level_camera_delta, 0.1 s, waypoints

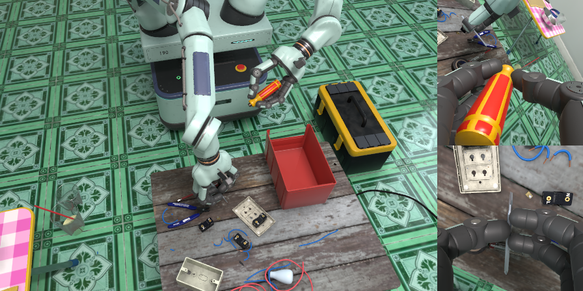R -7 907 517, 14 99 -4, -81 10 -57, 0, tips 0 -11 159, 15 8 161, -15 8 160. L 102 728 738, -71 46 -53, -66 -70 28, 5, tips 0 11 173, 15 -18 177, -15 -16 180. Camera 999, -1 79 61, 100 1 0

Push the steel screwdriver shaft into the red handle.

R491496509506516493500t500515490i500487492m500490493 L493503496500500500495t500480489i500520491m500516494
